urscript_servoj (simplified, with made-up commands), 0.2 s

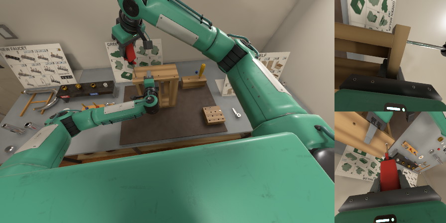R joints 84 12 -64 96 68 -89 32, 615 91 434, 38 37 -85, -71 70 -1, 42. L joints 55 23 -85 110 -33 -85 -3, 637 15 276, 100 -1 0, 0 0 100, 18. Torso joints 786. Base. Head -9 58. Camera 124 -10 701, 52 -8 -85, -15 -99 0
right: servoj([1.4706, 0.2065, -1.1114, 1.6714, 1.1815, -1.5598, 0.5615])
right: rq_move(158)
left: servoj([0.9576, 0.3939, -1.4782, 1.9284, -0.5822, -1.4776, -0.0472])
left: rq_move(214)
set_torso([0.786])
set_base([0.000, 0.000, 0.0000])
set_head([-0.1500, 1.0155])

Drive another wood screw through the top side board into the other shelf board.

right: servoj([1.4987, 0.2062, -1.0858, 1.6647, 1.2123, -1.5895, 0.5601])
right: rq_move(181)
left: servoj([0.9575, 0.3930, -1.4800, 1.9293, -0.5923, -1.4799, -0.0453])
left: rq_move(255)
set_base([0.000, 0.000, -0.0006])
